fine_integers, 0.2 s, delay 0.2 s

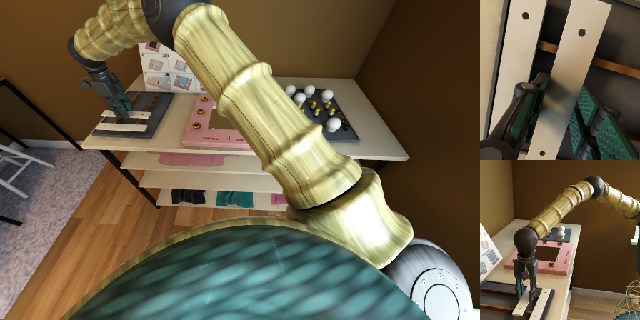R 868 247 69, 1 1 -100, 92 -40 0, 35. Base. Head -19 52. Camera 121 -24 521, 58 -20 -79, -33 -95 0
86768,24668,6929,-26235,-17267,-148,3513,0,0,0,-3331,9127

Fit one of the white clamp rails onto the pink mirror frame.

87345,17198,10320,-26180,-17389,-152,2553,-2,0,0,-3317,9127
